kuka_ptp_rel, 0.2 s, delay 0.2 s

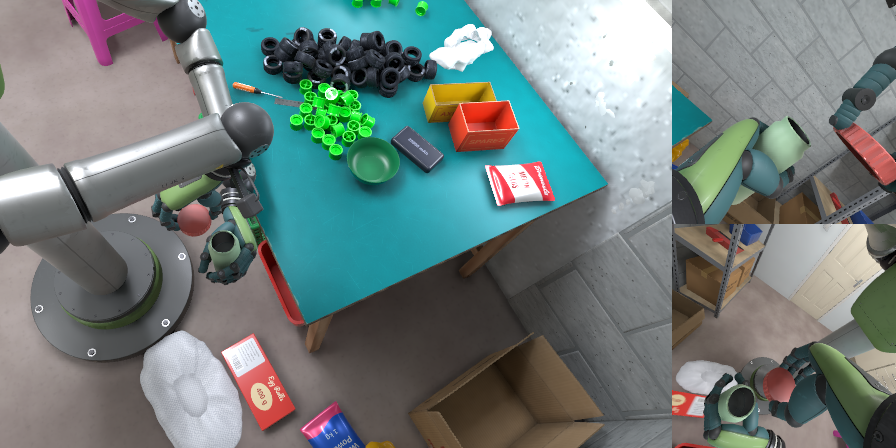R joints 88 -14 -101 51 108 -115 -159, 476 83 226, 0 0 -100, -69 -72 0, 45, tips 15 18 124, 22 78 125, 5 78 126, -12 71 122, -28 73 109. L joints 28 37 -62 80 3 30 127, 524 38 128, -10 -99 -1, -99 10 -5, 5, tips 15 -33 121, 21 -58 122, 5 -47 122, -12 -52 120, -27 -66 108. Camera 782 -126 953, -12 41 -91, 86 49 10

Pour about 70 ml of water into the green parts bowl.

R: GRIP(30.1)
L: PTP_REL {A1 -2.00, A2 2.07, A3 2.59, A4 2.20, A5 1.08, A6 -2.62, A7 -1.57}
L: GRIP(0.0)
L: SET_thumb({thumb_x 1.6, thumb_y -0.1, thumb_z 0.0})
L: SET_middle({middle_x 0.0, middle_y 0.7, middle_z -0.9})
